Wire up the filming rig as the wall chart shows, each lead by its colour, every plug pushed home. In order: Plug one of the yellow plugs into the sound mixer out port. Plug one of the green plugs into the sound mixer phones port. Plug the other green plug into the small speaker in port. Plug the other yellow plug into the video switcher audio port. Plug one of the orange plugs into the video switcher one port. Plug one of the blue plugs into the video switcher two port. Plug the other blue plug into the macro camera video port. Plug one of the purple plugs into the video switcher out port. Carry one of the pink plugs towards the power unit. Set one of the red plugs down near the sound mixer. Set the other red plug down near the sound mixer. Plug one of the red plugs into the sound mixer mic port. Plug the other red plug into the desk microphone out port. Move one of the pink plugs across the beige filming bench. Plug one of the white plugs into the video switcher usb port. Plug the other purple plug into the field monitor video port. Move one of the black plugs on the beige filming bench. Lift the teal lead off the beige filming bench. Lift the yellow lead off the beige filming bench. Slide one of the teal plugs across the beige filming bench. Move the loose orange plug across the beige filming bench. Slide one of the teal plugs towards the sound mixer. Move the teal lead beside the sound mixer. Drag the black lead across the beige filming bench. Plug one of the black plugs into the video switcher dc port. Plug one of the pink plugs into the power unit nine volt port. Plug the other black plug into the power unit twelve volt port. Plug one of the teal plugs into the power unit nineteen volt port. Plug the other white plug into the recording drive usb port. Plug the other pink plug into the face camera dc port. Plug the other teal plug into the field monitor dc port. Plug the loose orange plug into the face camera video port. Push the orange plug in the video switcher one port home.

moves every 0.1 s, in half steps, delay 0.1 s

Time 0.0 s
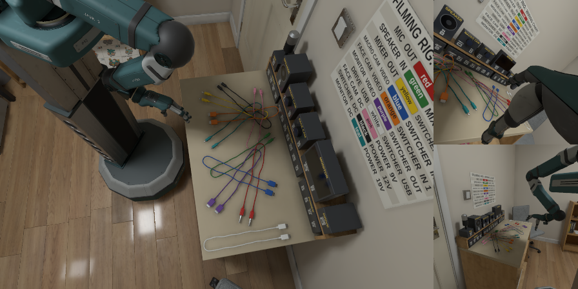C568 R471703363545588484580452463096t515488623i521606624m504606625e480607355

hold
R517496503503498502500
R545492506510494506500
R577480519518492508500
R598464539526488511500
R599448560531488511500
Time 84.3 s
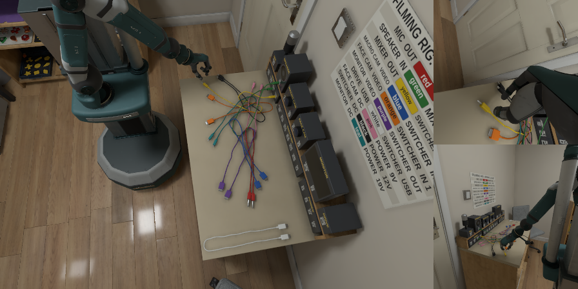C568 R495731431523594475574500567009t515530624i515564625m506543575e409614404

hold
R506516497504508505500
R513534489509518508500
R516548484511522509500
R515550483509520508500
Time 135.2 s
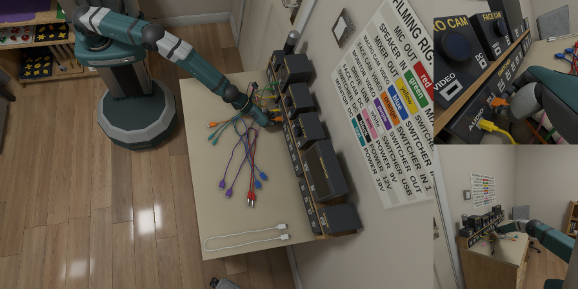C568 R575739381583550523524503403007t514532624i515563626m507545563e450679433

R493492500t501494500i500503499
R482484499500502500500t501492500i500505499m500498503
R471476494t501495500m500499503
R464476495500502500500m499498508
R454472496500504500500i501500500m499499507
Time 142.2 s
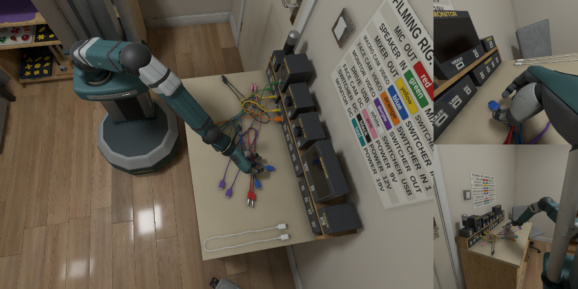C568 R553736328583554515517500402016t515525624i515569625m506544575e445653385

R541536489
R537538492500498500500
R526532499
R517520507500498500500
R508508514
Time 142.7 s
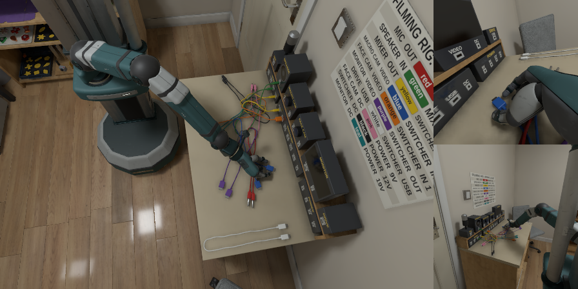C568 R562744327582555516519500402021t515522624i515572625m506544575e451665383

R506504517500498500500
hold
R501502505
Rt499499500
Ri499499500
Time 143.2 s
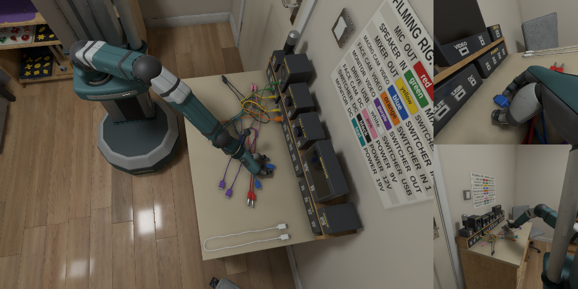C568 R563745330582555517520500402021t516522624i516572625m506544575e452666384

Rt499504500i499495500
R502502504500500500500
R502502508500498500500i500494500
R503502511t500504500i500493500
R503502511t500503500
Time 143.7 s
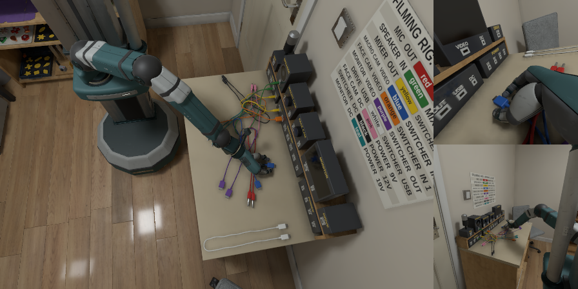C568 R564744330582554518521500402015t515526624i515569626m506544575e452666384

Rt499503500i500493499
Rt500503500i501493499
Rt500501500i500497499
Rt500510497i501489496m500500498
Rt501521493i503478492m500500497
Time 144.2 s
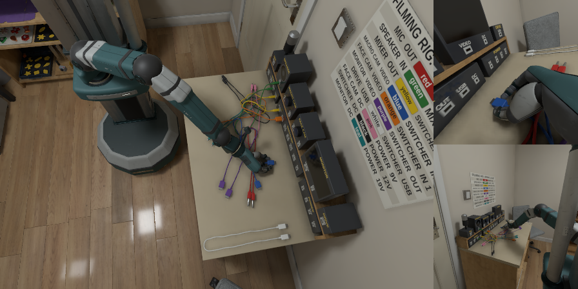C568 R564745332582554518522500402009t516529624i516563626m506544575e452665385

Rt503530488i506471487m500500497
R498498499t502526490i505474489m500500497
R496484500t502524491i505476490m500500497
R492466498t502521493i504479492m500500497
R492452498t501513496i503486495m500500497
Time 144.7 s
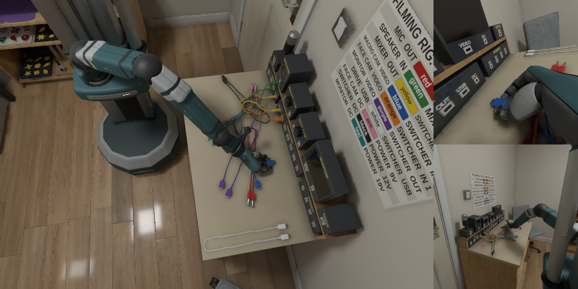C568 R564744332582555518521500402007t516531624i515561625m506544570e451664385

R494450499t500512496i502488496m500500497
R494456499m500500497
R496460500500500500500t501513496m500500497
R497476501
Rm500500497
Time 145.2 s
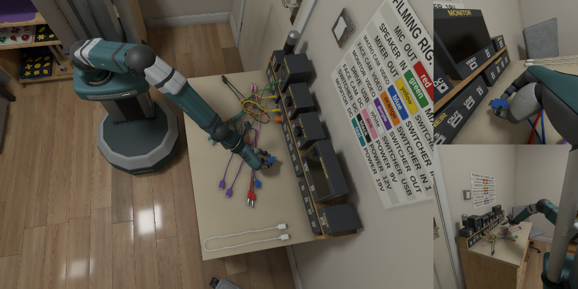C568 R562732331582554518521500402007t515530624i516561625m507544566e448656386

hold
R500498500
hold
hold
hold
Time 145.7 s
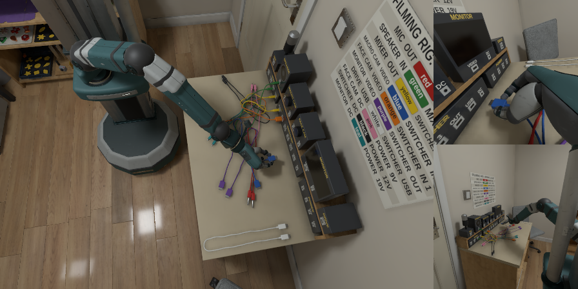C568 R562731332582555518521500402007t515530624i516561625m507544563e448656386

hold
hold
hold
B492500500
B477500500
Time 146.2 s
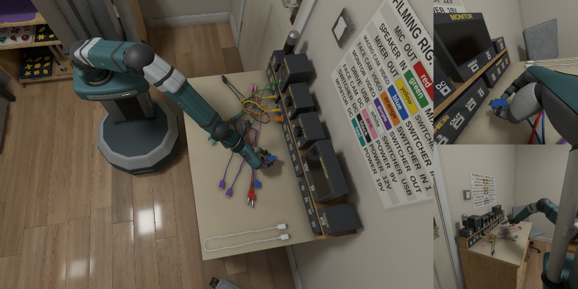C568 R562731332582555518521500402007t515530624i516561625m507544563e448656386

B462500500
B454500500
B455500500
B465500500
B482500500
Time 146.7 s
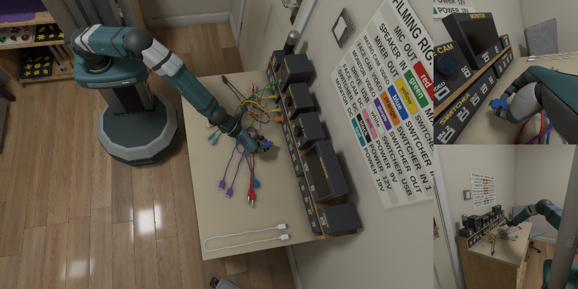C568 R559731349582555518521500402007t515530624i516561625m507544563e445656404

hold
hold
hold
hold
hold
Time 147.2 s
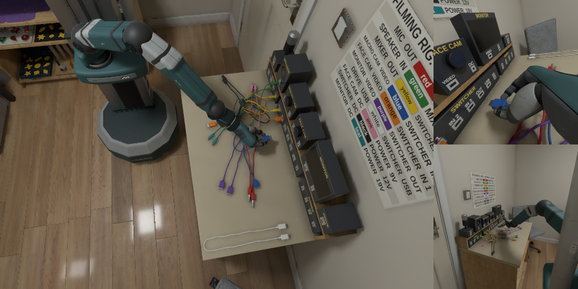C568 R558731354582555518521500402007t515530624i516561625m507544563e444656409

R520510502499498502500
R544518505497494505500
R557526506496492507500
R557524506497492505500t502514496i502487496m500501500
R553522505497494505500t503518494i503484494
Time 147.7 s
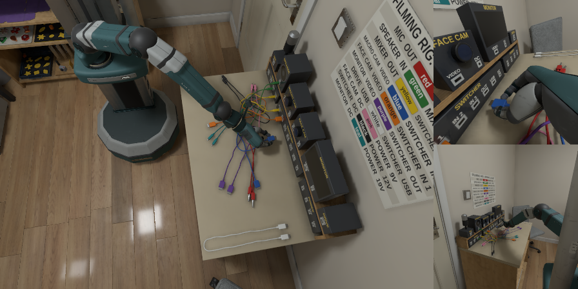C568 R566734355580557520524499403007t515530624i516561625m507544563e448663408

R546520504498494503500t503521493i503481493
R527512502t503523492i504478491
Rt503521493i504479492
R500498500500500500500t502514496i502487495m500500499
Rt502512497i501488496
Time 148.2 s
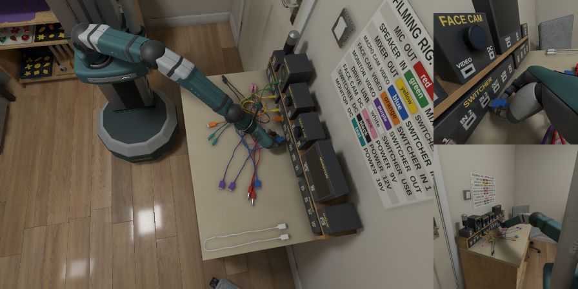C568 R575739356577560522528499404007t516531624i517561625m507545563e452675408

hold
hold
hold
hold
hold
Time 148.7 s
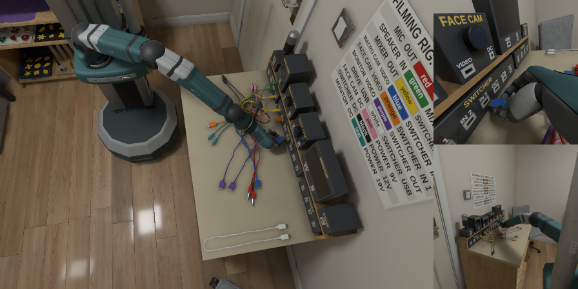C568 R575738356577560522528499404008t516530624i516561625m507545562e452675408

hold
R506500501498500499500
R512500503498498496500
R515500502
R511500502
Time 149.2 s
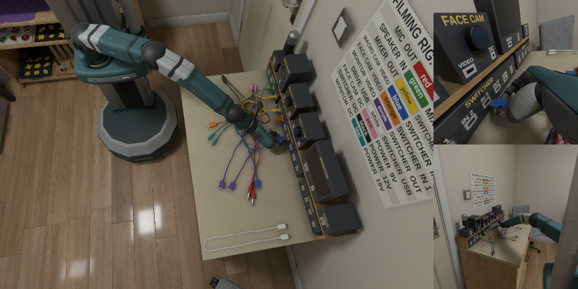C568 R576738356577559522529497404008t516530624i516561625m507545562e453676408

R509500501
R509498501
R506498501
Rt502514495i502487495m500500501
Rt502517494i502484494
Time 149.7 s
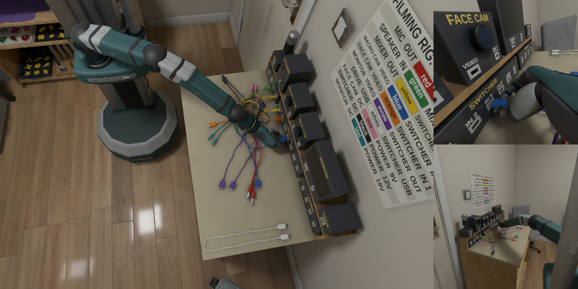C568 R578738356578559522529497404008t516530624i516561625m507545562e454680409

Rt503520493i503481493
Rt503523491i504478491
Rt504527489i505474488
R501502505498498499500t504528489i505472488
R505502512
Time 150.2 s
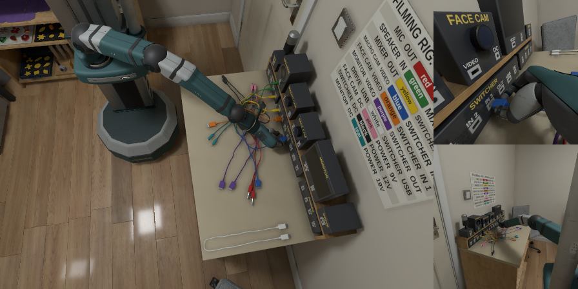C568 R579738356578559522529497404006t516532623i515561625m507545563e454680409

R509502517500498500500
R512504519
R517506522500496500500
R520508526
R516506521t503524490i505469486
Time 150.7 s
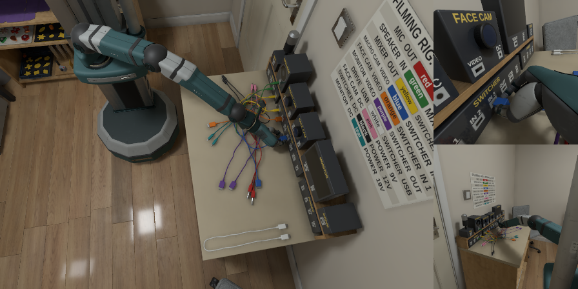C568 R580739358578559523530497405005t516534623i516563626m507545563e454680409

hold
R510504518
hold
Rt502517493i504475490
R508504514t501506498i502491498
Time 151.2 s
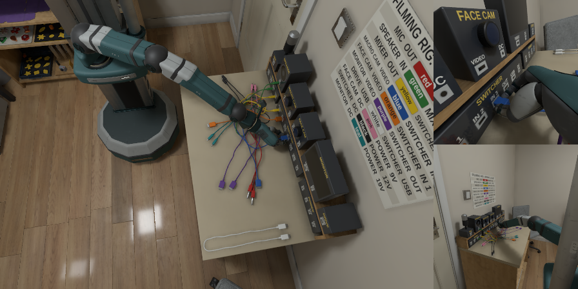C568 R580739359578558523531496405005t516535623i515565626m507545563e454681410

R506502510t500499500i500501500
R502502504t500496500i500502500
R500498500500500500500t500494501i500503500
R489490498t500492501i501502499m500499505
R479482497500502500500t500493501i501501499m500499506
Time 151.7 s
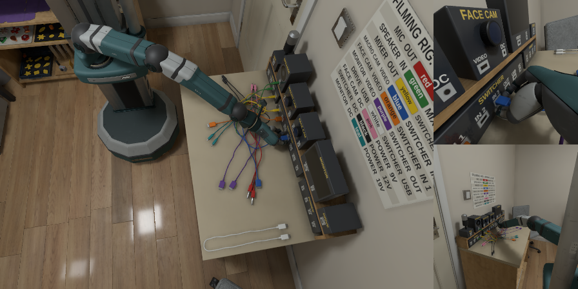C568 R581739359578559523531496405012t516531623i514570626m507545563e455681410

R469476493i501499499m500500506
R462476494500504500500m499500506
R449472496500504500500i500499500m499500505
R438470496500504500500m500499504
R439470497500504500500m500500502
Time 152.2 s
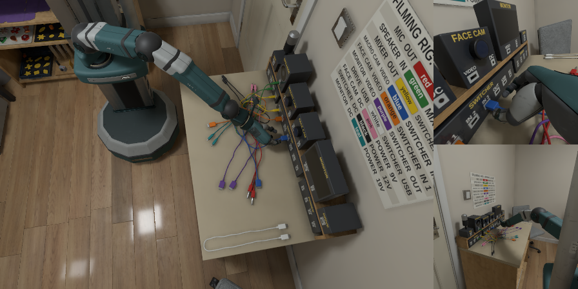C568 R570732357579558521528496404017t516525624i515570625m506544573e450667409

R451476501
R471488502501502503500t500499501
R490496501
hold
R502500501500500500500
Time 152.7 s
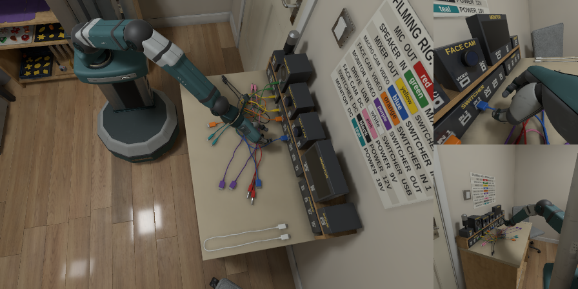C568 R561729357579559519526496404018t515524625i515570625m506543574e445655410

hold
B501500500
B509500500
B524500500
B540500500
B548500500
